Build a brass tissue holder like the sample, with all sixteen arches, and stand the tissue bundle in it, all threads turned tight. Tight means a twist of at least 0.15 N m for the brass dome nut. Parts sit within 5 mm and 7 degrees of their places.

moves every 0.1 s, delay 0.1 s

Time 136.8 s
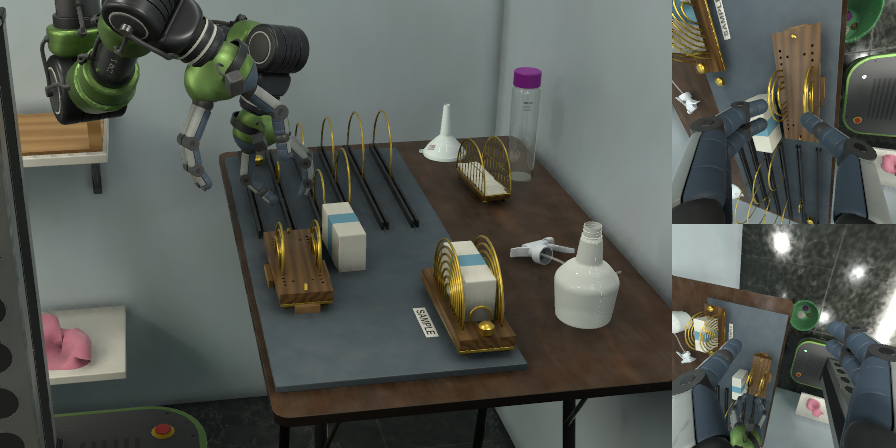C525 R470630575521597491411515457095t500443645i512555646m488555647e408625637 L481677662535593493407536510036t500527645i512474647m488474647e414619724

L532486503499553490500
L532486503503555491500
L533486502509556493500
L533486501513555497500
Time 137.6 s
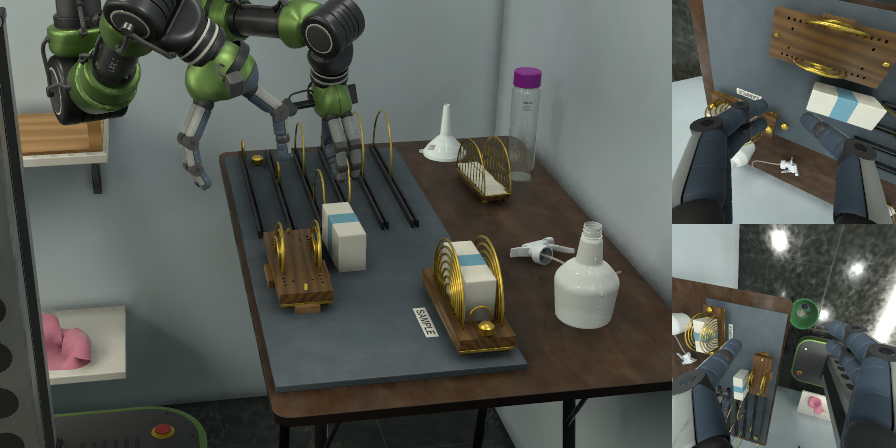C525 R469630575520598491410515459095t500443645i512555646m488555647e409625637 L503668663512596475477527593036t500527645i512474647m488474647e430610716

L533485501511550504500
L532485502508551501500
L532485502506552498500
L532485502505552497500
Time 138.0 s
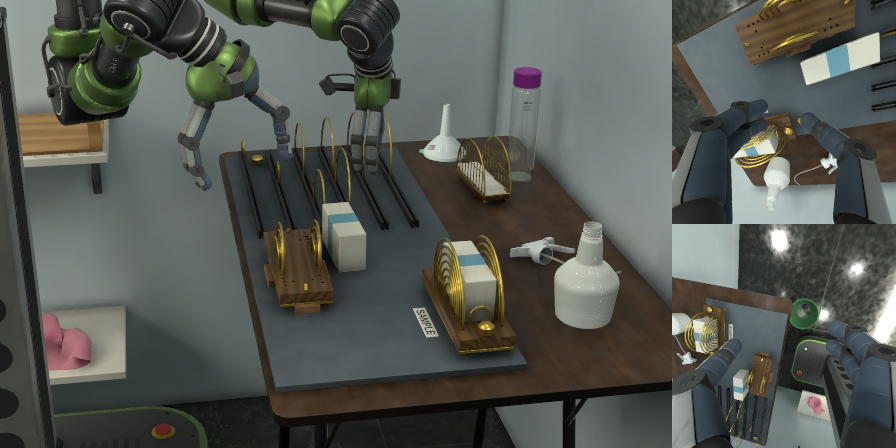C525 R469630575520598491410515458095t500443645i512555646m488555647e409625637 L514664663495599486530515594036t500527645i512474647m488474647e442598708

L532486501504552496500
L532486500504552496500
L532486501503552495500
L532486501503552494500
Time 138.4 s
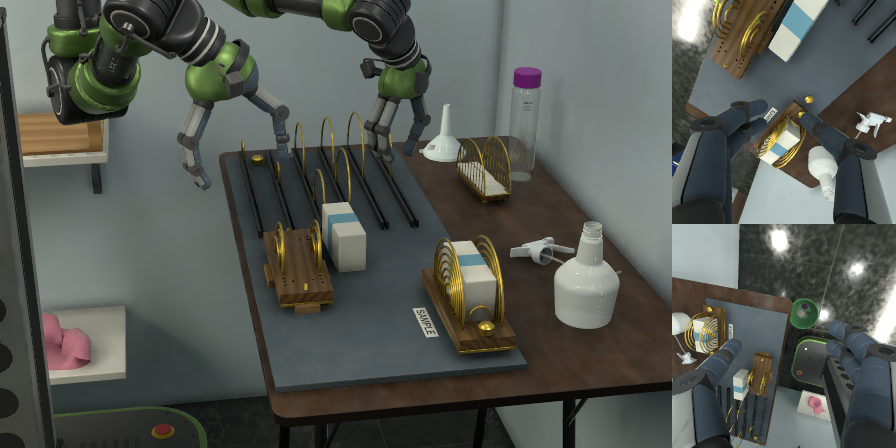C525 R469630575520598491410515458095t500443645i512555646m488555647e409625637 L524659664492600494578510562036t500527645i512474647m488474647e445595707

L532486502502552494500
L531486502501551494500
L528487501500545494500
L524489502499537495500
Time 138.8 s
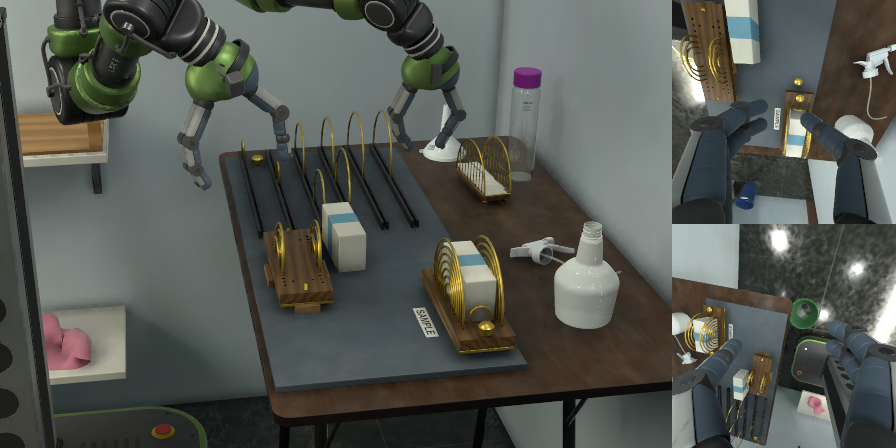C525 R469630575520598491410515458095t500443645i512555646m488555647e409625637 L535655664496600500599504509036t500527645i512474647m488474647e447595710

L515493501499524496500
L507495502499513498500
L501498501
hold
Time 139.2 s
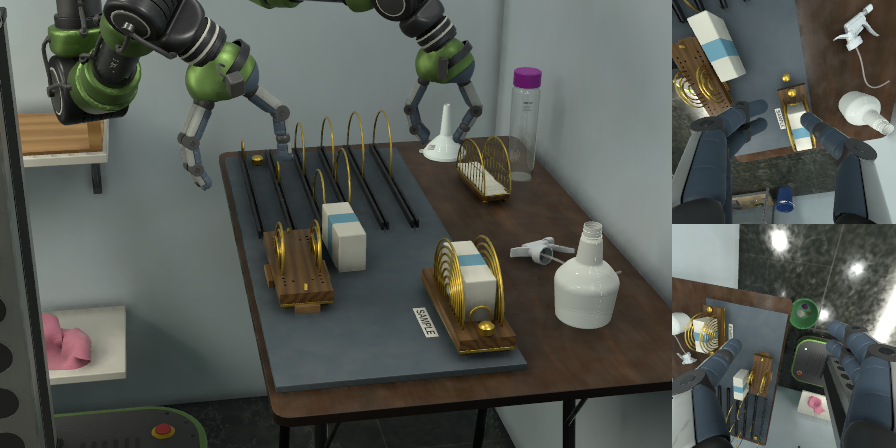C525 R470630575520598491410515458095t500443645i512555646m488555647e409625637 L541653665500600500598500482036t500527645i512474647m488474647e449594712

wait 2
L499499501
hold
R499502501e500503499 L499502501e501501499
R499508501e500509499 L499507501e501507499
R499515501e500516499 L498515501e501515499
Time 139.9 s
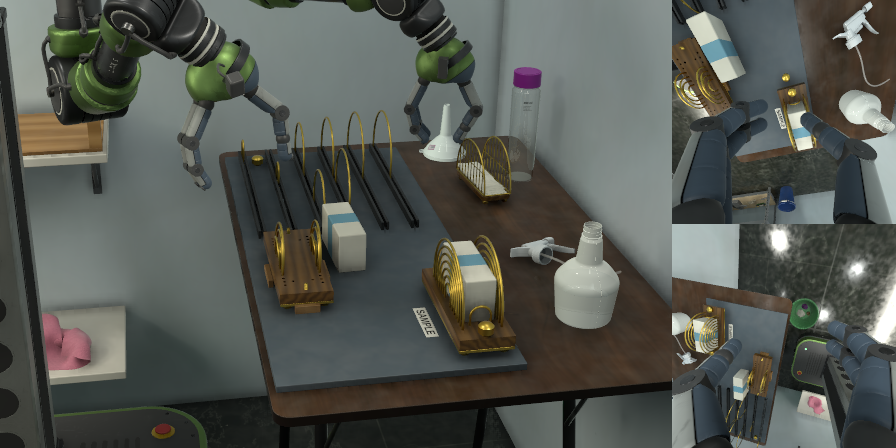C525 R469630575520598491410515458095t500443645i512555646m488555647e409626637 L541653665500600500598500482036t500527645i512474647m488474647e449595713

R499522501e500522500 L498522501e501521499
R499529501e499525502 L499529501e501524499
R499532501e499527502 L499531501e501525499
R499530501e499528501 L499530501e501526499
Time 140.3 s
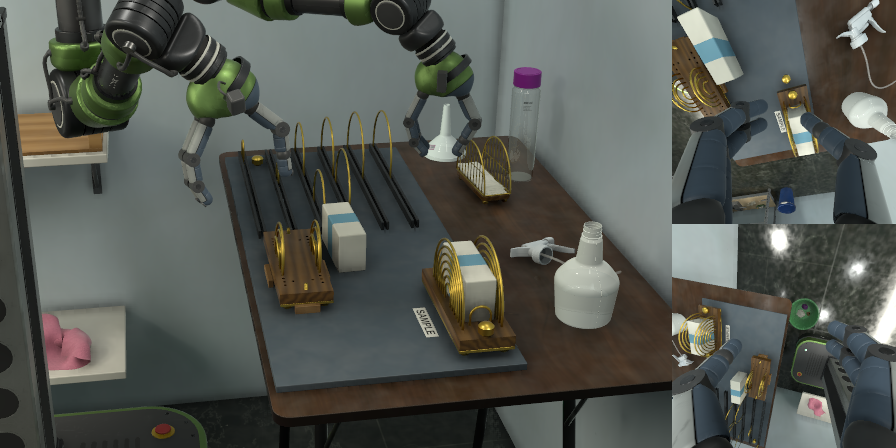C525 R470637575520598491410515458095t500443645i512555646m488555647e409632637 L541660665500600500598500482036t500527645i512474647m488474647e449601713

R499528501e500528500 L499528501e501526499
R498526501e500528499 L499527501e501526499
R498527501e500528499 L499527501e501526499
R498527501e500528499 L499527501e501527499
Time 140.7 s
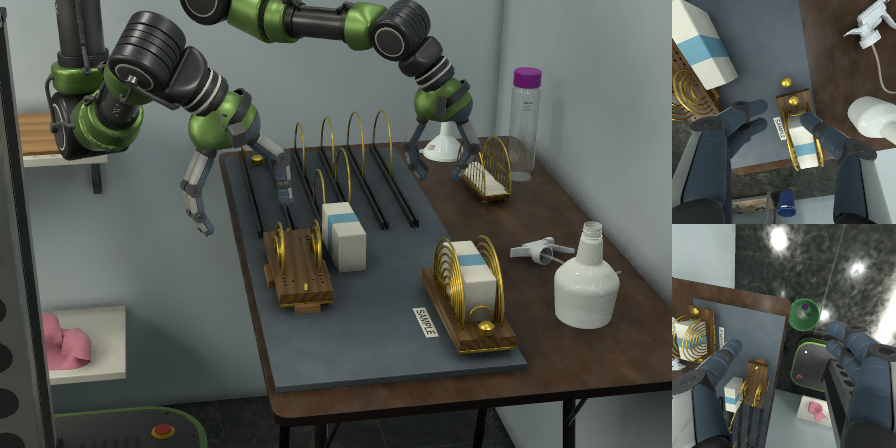C525 R470647575520598491410515458095t500443645i512555646m488555647e408641638 L541670665500600500598500482036t500527645i512474647m488474647e449609713

R499527501e501528499 L498527501e501527499
R499527501e501528499 L498526501e501527499
R499526501e501528499 L498526501e501527499
R499526501e501528498 L499525501e501526499
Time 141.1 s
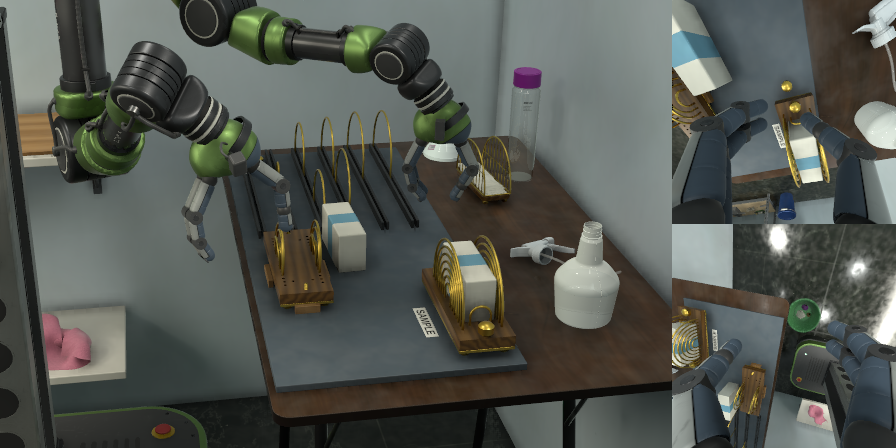C525 R469656575520598491410515458095t500443645i512555646m488555647e408650638 L541679665500600500598500482036t500527645i512474647m488474647e449619713

R499526501e501528498 L499526501e501526499
R499527501e501528499 L499527501e501526499
R499527501e500528499 L499527501e501526499
R499526501e501528499 L499526501e501526499
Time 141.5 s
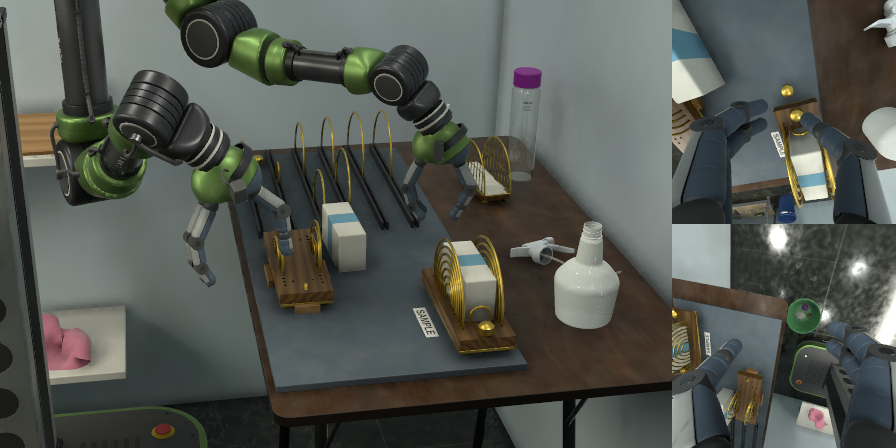C525 R469665575520598491410515458095t500443645i512555646m488555647e408659638 L541688665500600500598500482036t500527645i512474647m488474647e449628713

R499522501e502528496 L499522501e501527499
R499516501e502523495 L499516501e501523499
hold
hold
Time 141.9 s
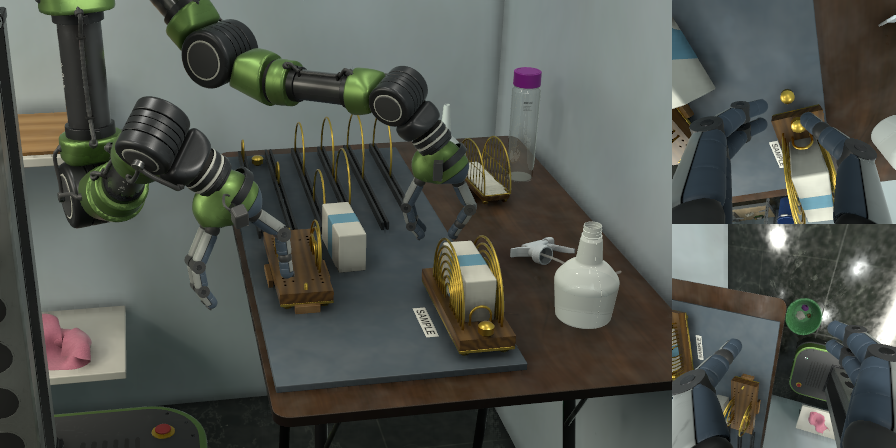C525 R469673575520598491410515459095t500443645i512555646m488555647e409668637 L541696665500600500598500482036t500527645i512474647m488474647e449637713

hold
hold
L500508501
L502515502
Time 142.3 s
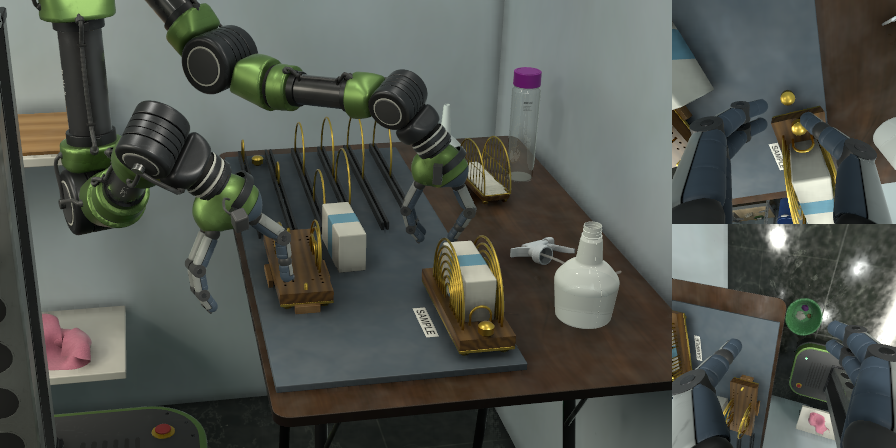C525 R469674575520598491410515458095t500443645i512555646m488555647e409669637 L541697665500600500598500482036t500527645i512474647m488474647e449638713

R499500500 L502520502
L501518502
L500513501
hold
